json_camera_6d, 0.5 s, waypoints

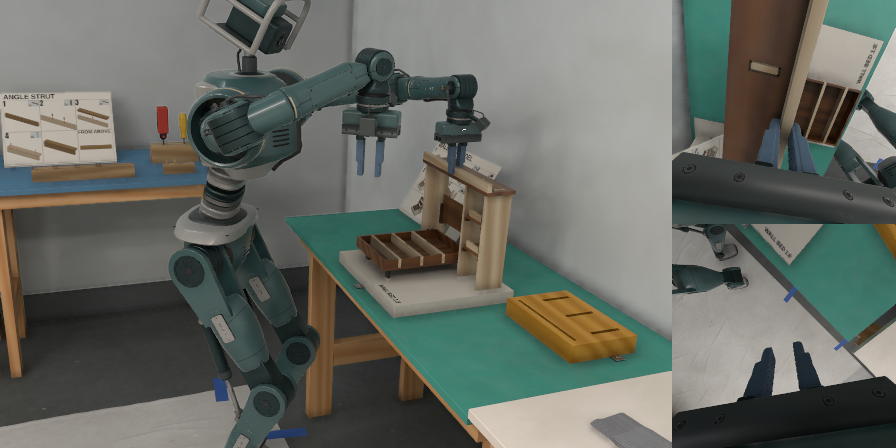R 67 -110 1437, -4 95 32, 97 11 -22, 24. L 306 -142 1822, -3 94 33, -94 9 -33, 12. Base. Camera 744, 3 -95 -32
{"right": {"position": [0.067, -0.110, 1.437], "rotation": [0.240, -0.305, 0.921, 0.970, 0.110, -0.216], "gripper": 0.024}, "left": {"position": [0.306, -0.142, 1.822], "rotation": [0.338, 0.321, -0.885, -0.941, 0.089, -0.327], "gripper": 0.012}, "base": [0.000, 0.000, 0.000]}

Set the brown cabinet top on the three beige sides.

{"right": {"position": [0.068, -0.110, 1.437], "rotation": [0.242, -0.304, 0.921, 0.970, 0.112, -0.218], "gripper": 0.024}, "left": {"position": [0.306, -0.136, 1.824], "rotation": [0.338, 0.316, -0.886, -0.941, 0.082, -0.330], "gripper": 0.000}, "base": [0.000, 0.000, 0.000]}
